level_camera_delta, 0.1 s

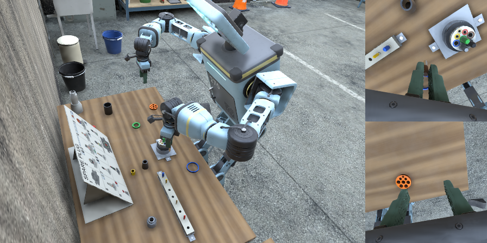R -165 787 1220, 0 100 0, -41 0 91, 58. L 7 813 739, 0 100 -1, 33 1 94, 9. Base. Camera 954, 6 67 74, 100 -8 0

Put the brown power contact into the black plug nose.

R500501500 L479497549500500500498 B500500500
